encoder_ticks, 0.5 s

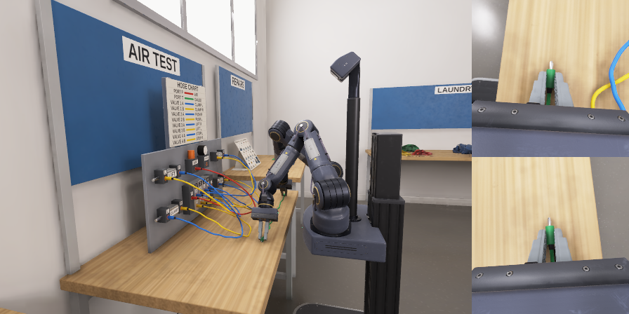R joints -25 55 -73 123 26 5 41, 330 -484 17, 0 -58 -82, -100 0 0, 12. L joints -70 67 -59 125 6 34 107, 331 205 17, -1 57 -82, 100 1 -1, 12. Torso joints 468. Base. Camera 98 1299 511, 30 -95 -14, -96 -29 -3
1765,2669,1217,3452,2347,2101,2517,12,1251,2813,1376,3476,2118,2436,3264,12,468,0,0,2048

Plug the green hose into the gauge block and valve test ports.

1644,2625,1090,3456,2308,2199,2493,0,1158,2723,1281,3470,2066,2536,3236,0,468,0,0,2048
